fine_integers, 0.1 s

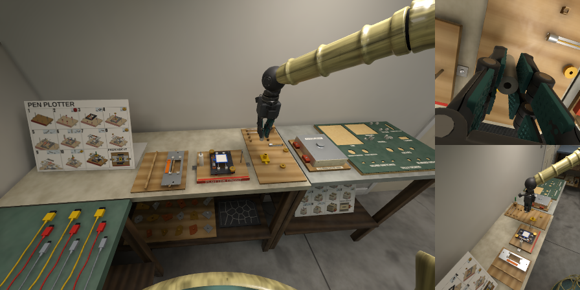R 741 -241 129, 1 0 -100, 3 -100 0, 15. Base. Head -3 39. Camera 136 -5 550, 78 -4 -63, -5 -100 0
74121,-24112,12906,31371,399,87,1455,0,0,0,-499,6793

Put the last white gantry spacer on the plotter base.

70842,-19684,14142,31419,405,-3,0,-6,7,0,-493,6801
